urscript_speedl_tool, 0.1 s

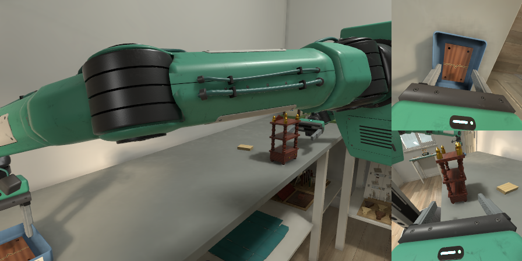R 451 288 1070, -72 26 -64, -66 0 75, 105. L -399 323 443, 0 100 -1, -68 -1 -74, 77. Base. Camera 371, -1 23 97, 100 3 0

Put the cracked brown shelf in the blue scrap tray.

speedl(in_tool([0.000, 0.000, 0.000, 0.00, 0.00, 0.00]), a=5) # right
rq_move(12) # right
speedl(in_tool([-0.001, 0.003, -0.179, 0.00, 0.00, 0.00]), a=5) # left
rq_move(77) # left
set_base([0.000, 0.000, 0.00])
